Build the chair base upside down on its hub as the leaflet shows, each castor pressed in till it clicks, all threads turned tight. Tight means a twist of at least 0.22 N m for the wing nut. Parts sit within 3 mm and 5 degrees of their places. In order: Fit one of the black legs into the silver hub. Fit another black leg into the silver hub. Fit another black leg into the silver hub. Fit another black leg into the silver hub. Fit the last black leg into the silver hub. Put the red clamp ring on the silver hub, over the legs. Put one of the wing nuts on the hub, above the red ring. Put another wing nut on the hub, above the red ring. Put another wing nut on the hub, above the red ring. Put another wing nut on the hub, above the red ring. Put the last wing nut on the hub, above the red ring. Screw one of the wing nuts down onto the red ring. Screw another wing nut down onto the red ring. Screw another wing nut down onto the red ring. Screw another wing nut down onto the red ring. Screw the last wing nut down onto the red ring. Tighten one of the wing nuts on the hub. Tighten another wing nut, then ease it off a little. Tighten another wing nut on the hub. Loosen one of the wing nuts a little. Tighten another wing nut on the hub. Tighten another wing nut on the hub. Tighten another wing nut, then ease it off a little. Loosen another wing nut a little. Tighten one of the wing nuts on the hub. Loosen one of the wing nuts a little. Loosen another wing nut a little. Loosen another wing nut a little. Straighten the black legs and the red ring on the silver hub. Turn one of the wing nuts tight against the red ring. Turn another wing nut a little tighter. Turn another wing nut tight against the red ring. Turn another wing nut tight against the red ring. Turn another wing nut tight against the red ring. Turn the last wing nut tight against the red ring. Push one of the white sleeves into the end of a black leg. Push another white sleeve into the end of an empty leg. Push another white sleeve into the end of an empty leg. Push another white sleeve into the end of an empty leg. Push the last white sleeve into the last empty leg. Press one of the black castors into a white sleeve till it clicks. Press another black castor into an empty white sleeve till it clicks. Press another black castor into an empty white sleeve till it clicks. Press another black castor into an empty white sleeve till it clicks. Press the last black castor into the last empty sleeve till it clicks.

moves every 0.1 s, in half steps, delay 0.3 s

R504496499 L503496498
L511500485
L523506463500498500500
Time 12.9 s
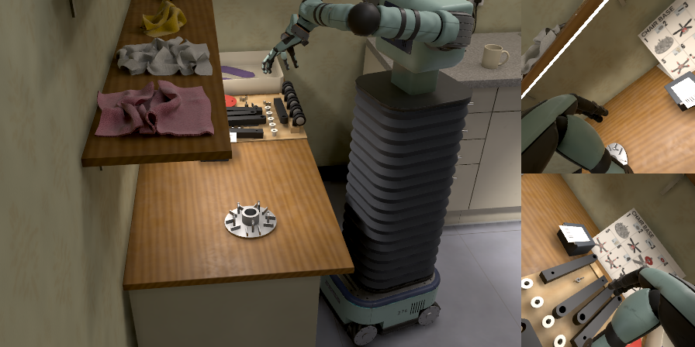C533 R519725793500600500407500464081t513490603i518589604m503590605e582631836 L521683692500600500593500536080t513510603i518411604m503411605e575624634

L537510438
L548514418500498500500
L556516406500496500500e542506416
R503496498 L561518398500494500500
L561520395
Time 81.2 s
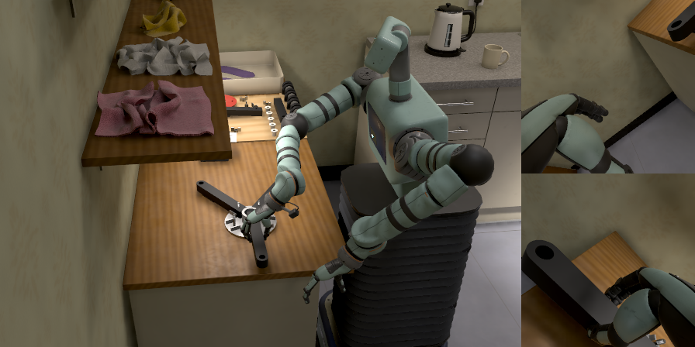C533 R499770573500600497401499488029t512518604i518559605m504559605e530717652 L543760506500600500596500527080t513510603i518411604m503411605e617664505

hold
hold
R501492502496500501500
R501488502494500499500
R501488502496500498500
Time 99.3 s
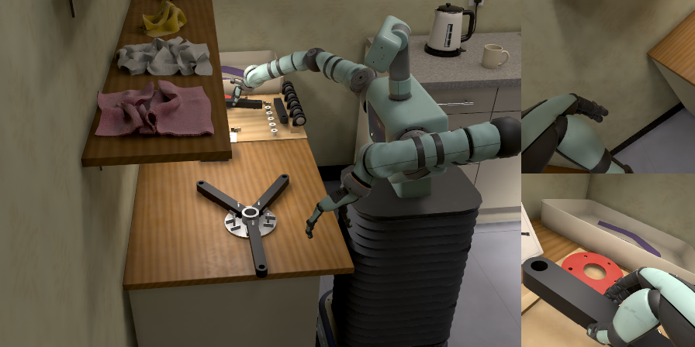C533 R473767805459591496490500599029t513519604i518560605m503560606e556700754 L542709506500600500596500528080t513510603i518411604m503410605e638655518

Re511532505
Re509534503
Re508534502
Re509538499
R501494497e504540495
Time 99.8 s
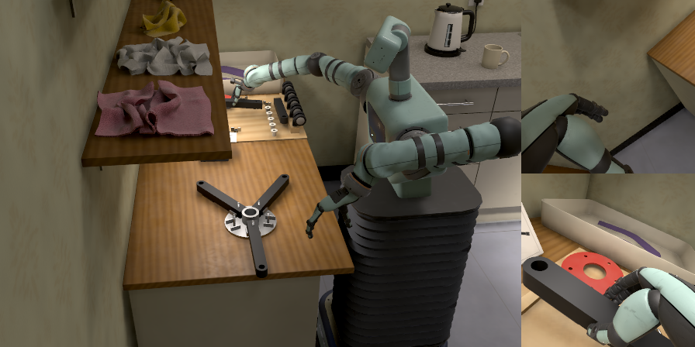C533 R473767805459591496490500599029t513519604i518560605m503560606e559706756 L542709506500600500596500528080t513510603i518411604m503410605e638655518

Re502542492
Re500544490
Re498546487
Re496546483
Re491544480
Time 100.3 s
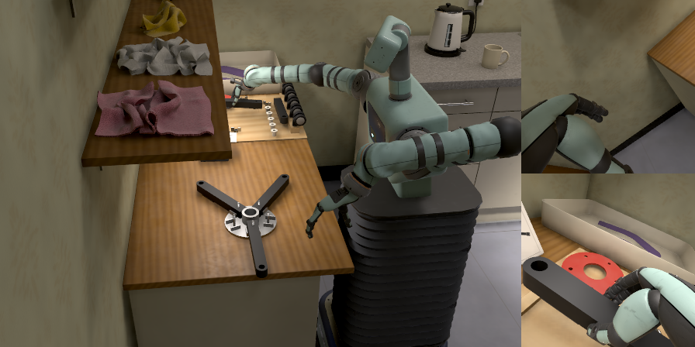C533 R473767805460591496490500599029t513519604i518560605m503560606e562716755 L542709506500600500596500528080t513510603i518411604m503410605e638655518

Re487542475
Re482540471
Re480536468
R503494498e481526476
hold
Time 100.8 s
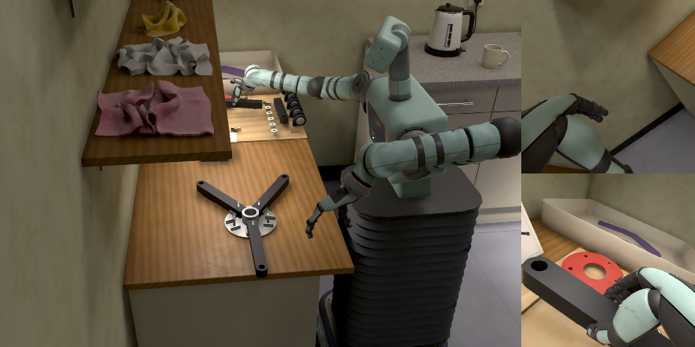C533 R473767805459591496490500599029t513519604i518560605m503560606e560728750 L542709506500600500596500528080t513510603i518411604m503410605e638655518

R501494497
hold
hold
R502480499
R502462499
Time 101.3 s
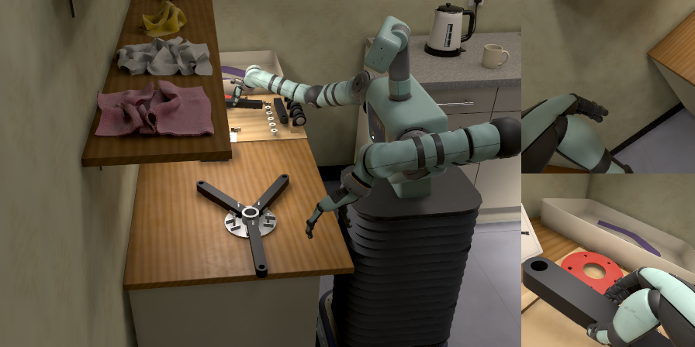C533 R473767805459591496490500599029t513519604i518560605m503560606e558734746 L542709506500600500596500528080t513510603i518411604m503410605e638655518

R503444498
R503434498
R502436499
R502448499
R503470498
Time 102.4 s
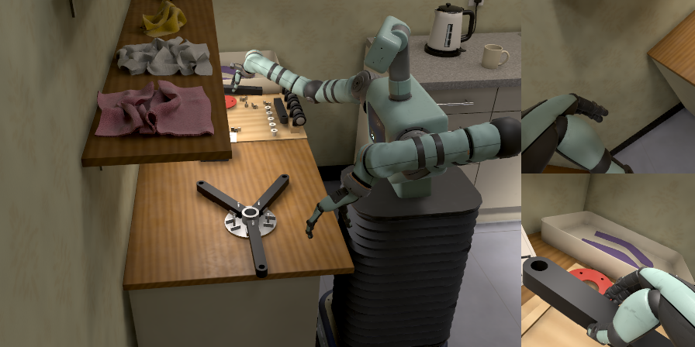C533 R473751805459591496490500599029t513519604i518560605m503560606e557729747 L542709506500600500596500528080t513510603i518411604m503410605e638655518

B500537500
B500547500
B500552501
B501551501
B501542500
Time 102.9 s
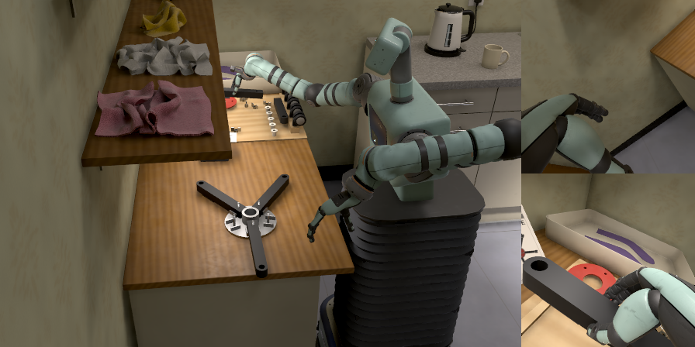C533 R474752797459591495490501599029t513519604i518560605m503560606e558730738 L543708499500600499596500528080t513510603i518411604m503410605e639655508

B500529500
Rm501491497 B500514500
hold
hold
hold
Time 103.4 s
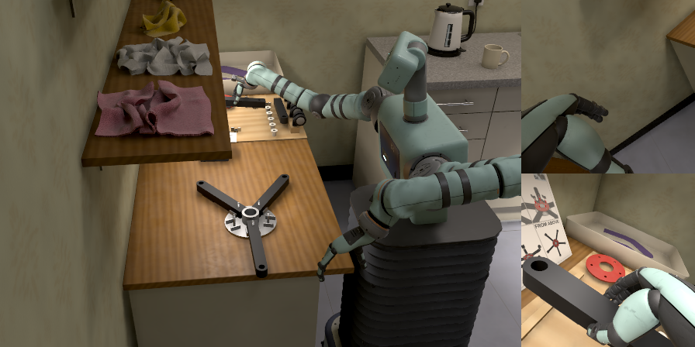C533 R476750770459591497490499599029t513519604i518560605m503560606e560729714 L546710471500600501596499528080t513510603i518411604m503410605e641655485

hold
hold
hold
hold
hold
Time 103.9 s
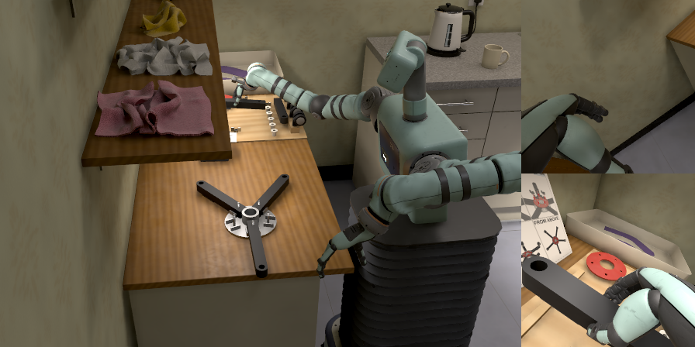C533 R476751771459591496490500599029t513519604i518560605m504560606e560729713 L546708472500600500596500528080t513510603i518411604m503410605e641655484

R500496476500498500500
R497496446
R493498420500496500500
R493500401501494497500
R493500391501492497500
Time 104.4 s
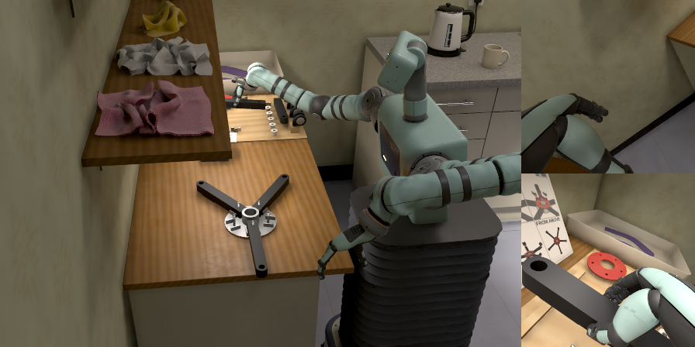C533 R476751769459591496489500599029t513519604i518560605m504560606e560731713 L546709472500600500596500528080t513510603i518411604m503410605e641655484

R491500385499492498500
R489502381499494498500e489538456
R491502380499492498500e486534454
R491502380499492498500e483532446
R489502381499492498500e478530443
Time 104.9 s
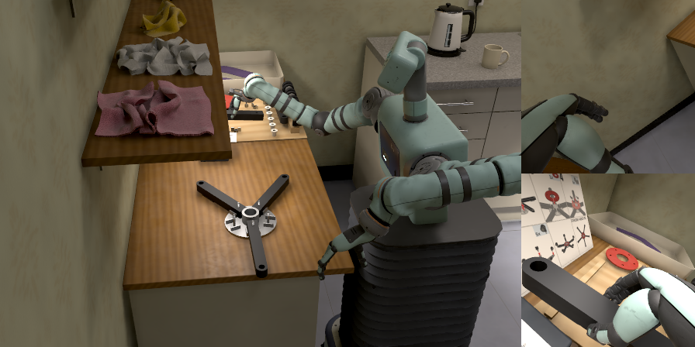C533 R473752742460592495484499599029t513519604i518560605m504560606e561743704 L546709472500600500596500528080t513510603i518411604m503410605e641655484

R489500381499492498500e477526438
R491502380499492498500e476522434
R491502380499494498500e476516434
R489502381499494498500
R489500381501492497500
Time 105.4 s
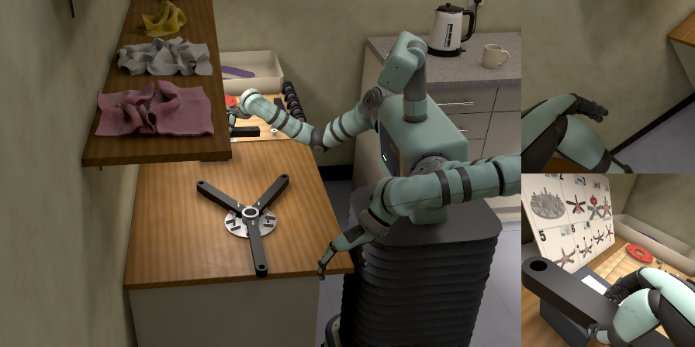C533 R470754709462592492478499597029t513519604i518560605m504560606e557753689 L546709472500600500596500528080t513510603i518411604m503410605e641655484

R490500383501492497500
R490502383499492498500e482502435
R490502383499492498500e483496439
R491502385499492498500e483494436
R492502386499492498500e485490435
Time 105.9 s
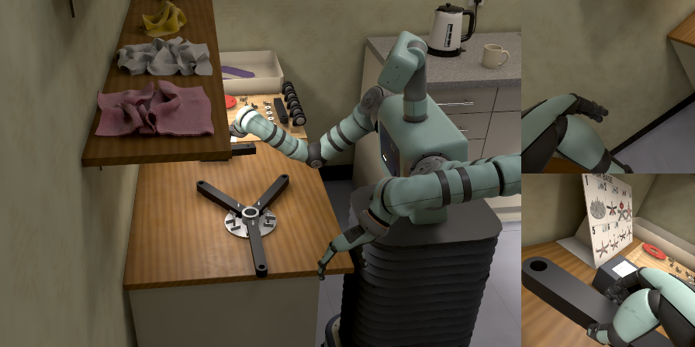C533 R467755680464593490472499596029t513519604i518560605m504560606e551757670 L546709472500600500596500528080t513510603i518411604m503410605e641655484

R490500386500494500500e485486435
R490500386500494500500e483480436
R491502385499492498500e484476438
R492502386499492498500e484470438
R491502388500492500500t503522494e484466441
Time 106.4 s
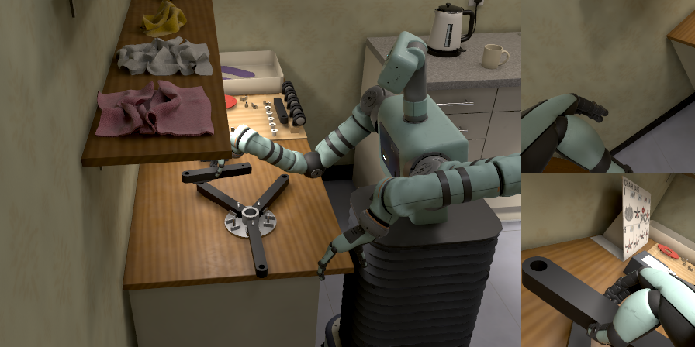C533 R464757647466593488466500594029t513519604i518560605m504560606e547754652 L546709471500600500596500528080t513510603i518411604m503410605e641655484

R490502390500492500500e482460445
R493506401499494498500e479456459
R494508417499494498500e476456473
R496510442e481464484
R500510464e489476488
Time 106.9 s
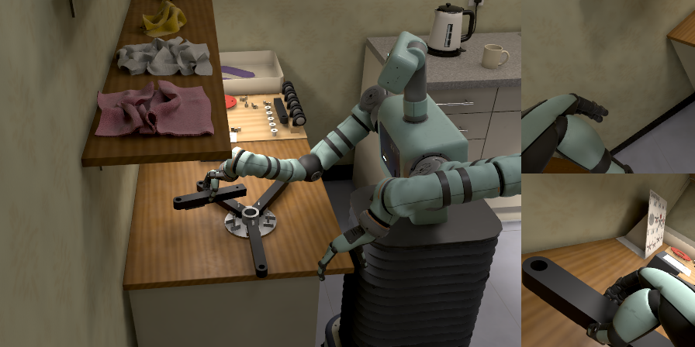C533 R460760611468594487459499591029t513519604i518560605m504560606e542746634 L546709471500600500596500528080t513510603i518411604m503410605e641655484

R501502487e495488493
R502496499e497496499
R502496503498498501500e498498501
R502496503
hold
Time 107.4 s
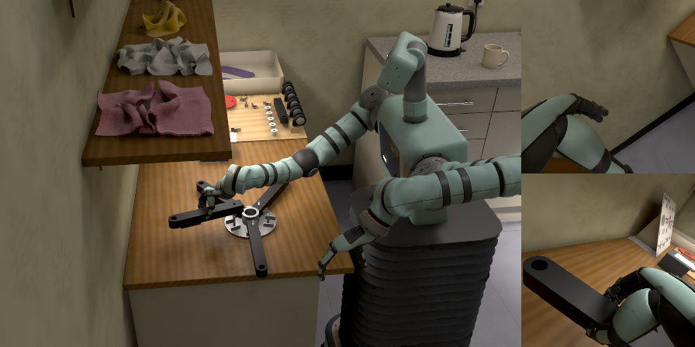C533 R459763596469594486457499590029t513518605i518559605m504560606e538738629 L546709471500600500596500528080t513510603i518411604m503410605e641655484

hold
hold
hold
R503494505
hold
hold
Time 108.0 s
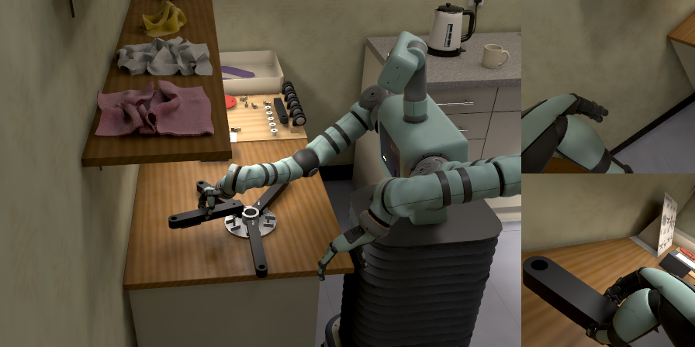C533 R459763596469594485456500590029t513518605i518559605m504560606e538738629 L546709471500600500596500528080t513510603i518411604m503410605e641655484

hold
R503504501499498498500
R503512501499498496500
R504510502
R504504502
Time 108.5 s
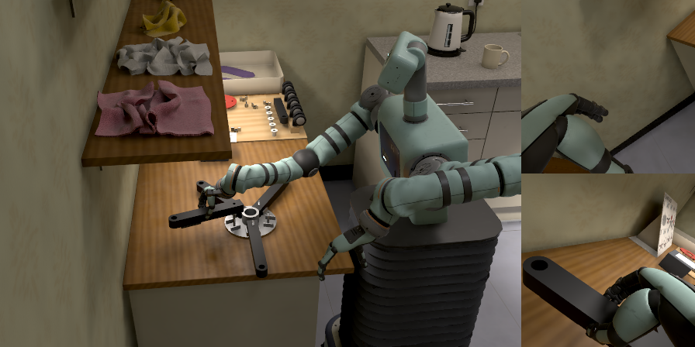C533 R459763596469594485456500590029t513518605i518559605m504560606e538738630 L546709471500600500596500528080t513510603i518411604m503410605e641655484

hold
hold
hold
R501498502498498501500
R501500502
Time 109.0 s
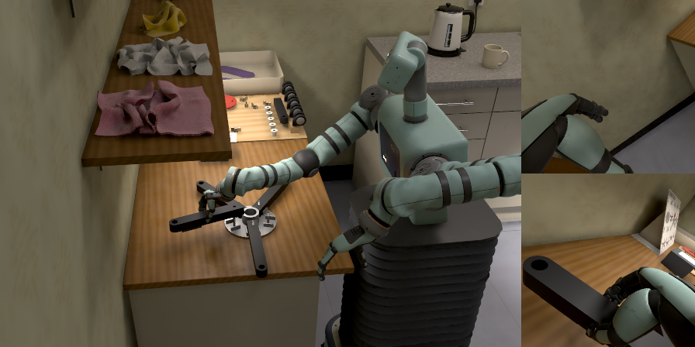C533 R459766596471594485455501589029t513518605i518559605m504560606e539739630 L546709471500600500596500528080t513510603i518411604m503410605e641655484

R503500501
R503500501501500502500
R503500501
R504498502
R505496504
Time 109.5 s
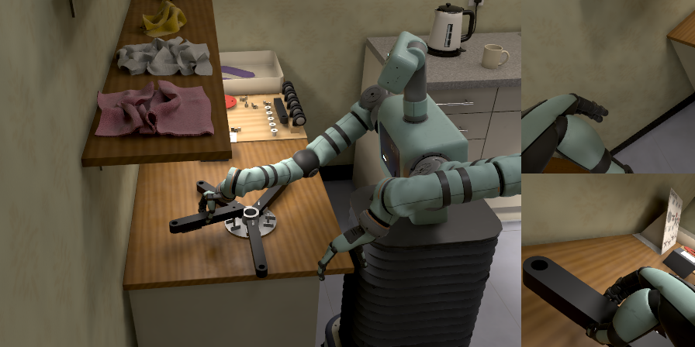C533 R459767595471594484454501589029t513518605i518559605m504560606e539739630 L546709471500600500596500528080t513510603i518411604m503410605e641655484

R503496505
R502496506
R501498504
R501500502
R503502501
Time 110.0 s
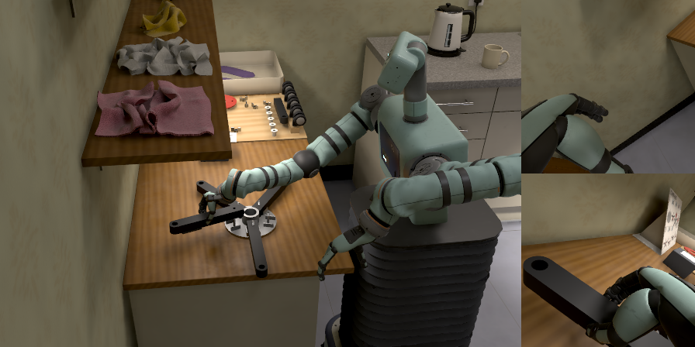C533 R459768596470594484454500589029t514518605i518559605m504560605e539740630 L546709471500600500596500528080t513510603i518411604m503410605e641655484

R503506501
R504508502
R504508502
R502506503t501523493i500486496m499492497
R502502503
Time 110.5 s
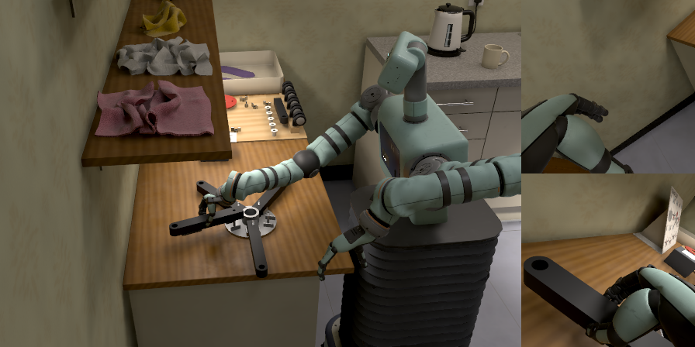C533 R459770595470594484454500589029t514518605i518559605m504560605e539740630 L546709471500600500596500528080t513510603i518411604m503410605e641655484

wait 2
R504494502
hold
R504488502498498504500
R505482504496498508500
R505488504496498508500
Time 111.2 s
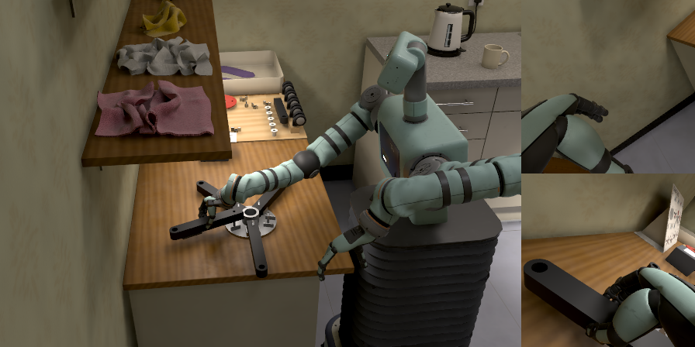C533 R459772596470594484454500589029t514518605i518559605m503559605e539740630 L546709471500600500596500528080t513510603i518411604m503410605e642655484

hold
R502496503499500503500
R501498502
R503498501
R504496499
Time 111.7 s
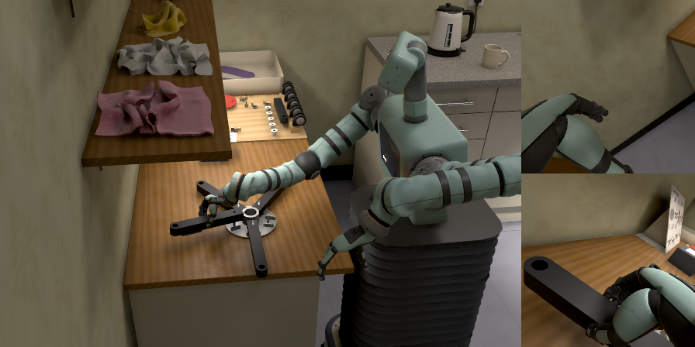C533 R459770595466592482453500588029t513518605i518559605m503559605e540743632 L546709471500600500596500528080t513510603i518411604m503410605e642655484

R506496501
hold
R505498504
hold
R503496505t500523493m501492497
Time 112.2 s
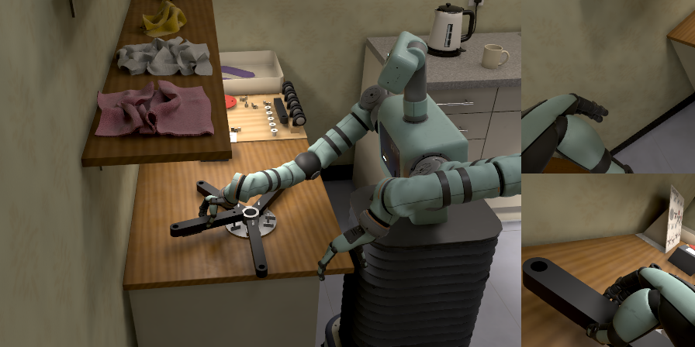C533 R459771595465592482453500588029t513518605i518559605m503560605e541743632 L546709471500600500596500528080t513510603i518411604m503410605e641655484

R502496506
R502496506
hold
R502498503
R501498502
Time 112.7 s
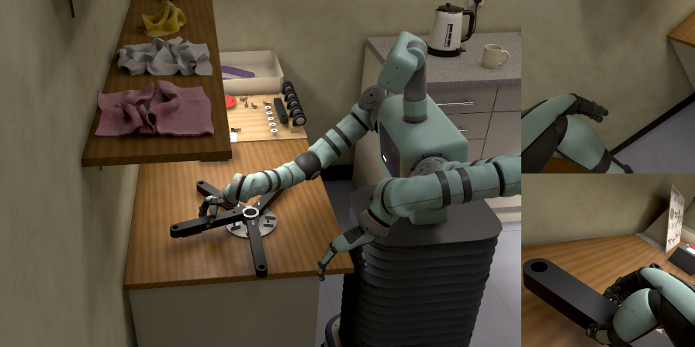C533 R459771595465592482453500588029t513518605i518559605m503559605e541743633 L546709471500600500596500528080t513510603i518411604m503410605e642655484

R503498501
R504498502
R504498502
hold
hold
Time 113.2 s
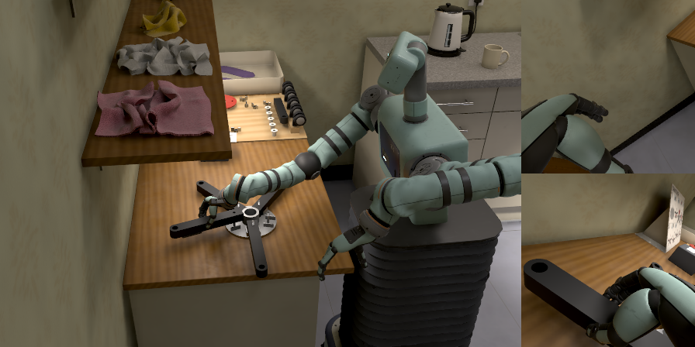C533 R459772595465592482453500588029t513518605i518559605m503559605e541743632 L546709471500600500596500528080t513510603i518411604m503410605e641655484

hold
R502500503
R502506503
R502510503499502498500
R502512503
R505512504
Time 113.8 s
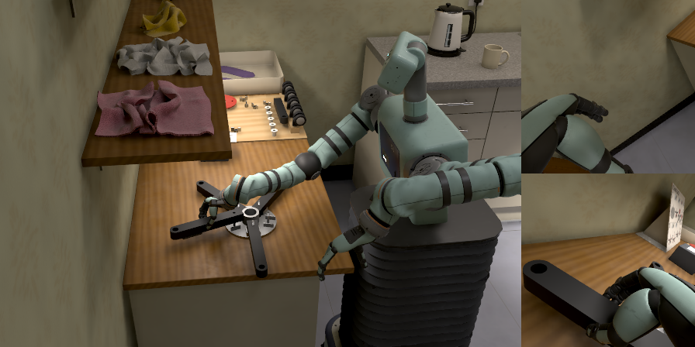C533 R459773595465592482453500588029t513518605i518559605m503559605e541743633 L546709471500600500596500528080t513510603i518411604m503410605e641655484

R504508502
R502508503
R502506503e493494505
hold
R504496502
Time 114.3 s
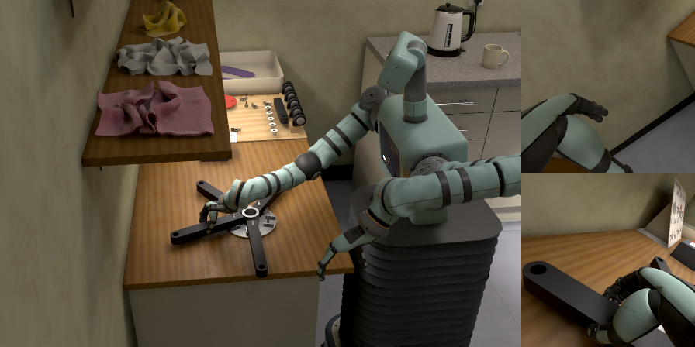C533 R459777595466592482454501589029t513518605i518559605m503560605e541743632 L546709471500600500596500528080t513510603i518411604m503410605e642655484

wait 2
R502496503t500518495i499489497m500494498
Rt500506499i500496499m500498499
Rt500499500i500501500m500501500
Rt500499500i500501500m500501500
Rt500499500i500502500m500502500
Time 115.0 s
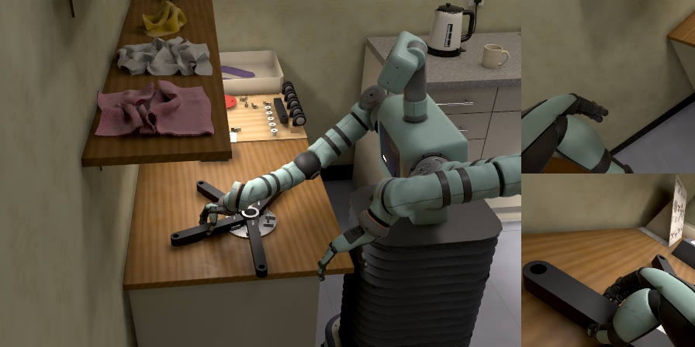C533 R459779595466592482454501589029t513518605i518559605m503560605e540743633 L546709471500600500596500528080t513510603i518411604m503410605e641655484

Rt500498500i500502500m500502500
Rt500495500i500505500m500505500
Rt500494500i500506500m500505500
Rt500496500m500504500
Rt500499500
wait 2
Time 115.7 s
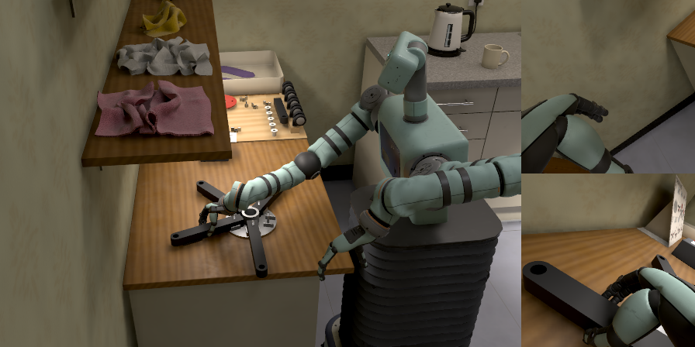C533 R459779596466592482454501589043t513511605i518567605m503566605e540743633 L546709471500600500596500528080t513510603i518411604m503410605e641655484

R503484501
R503470501
R502454503
R501440502
R501432502
R501428502
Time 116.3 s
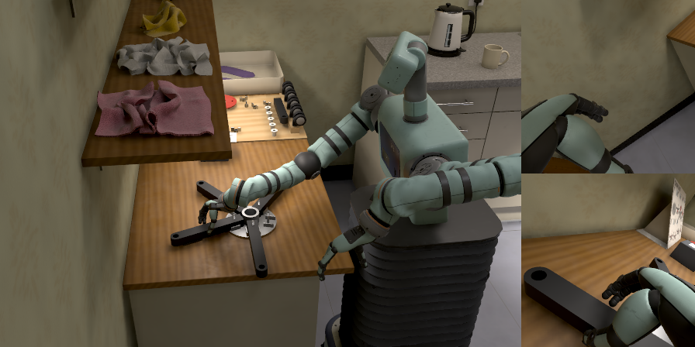C533 R459775595466592482454501589044t513511605i518568605m503567605e540743633 L546709471500600500596500528080t513510603i518411604m503410605e641655484

R501440502
R501456502502500499500
R504474502
hold
hold
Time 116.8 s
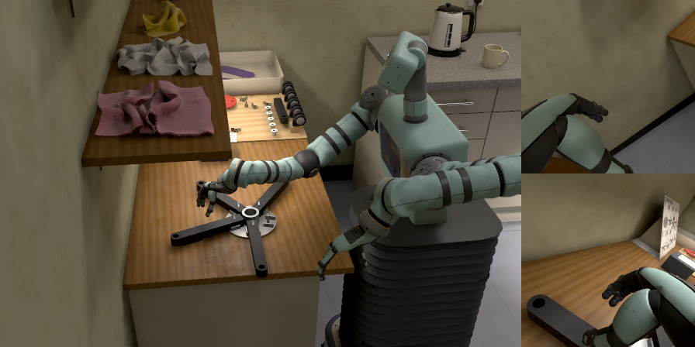C533 R459758595466592482454501589044t513511605i518568605m503567605e539740630 L546709471500600500596500528080t513510603i518411604m503410605e641655484

R501498502
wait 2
B500492500
B500479500
B500465500
B499454499
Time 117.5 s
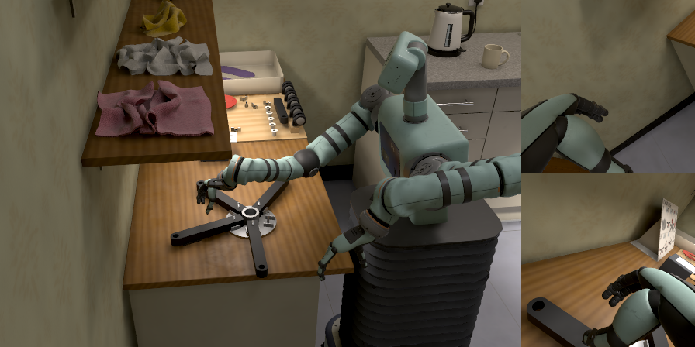C533 R459756595467593482454500589044t513511605i518568605m503567605e539739629 L546709471500600500596500528080t513510603i518411604m503410605e641655484

B499446499
B500443499
B500444499
B499450499
B499460500
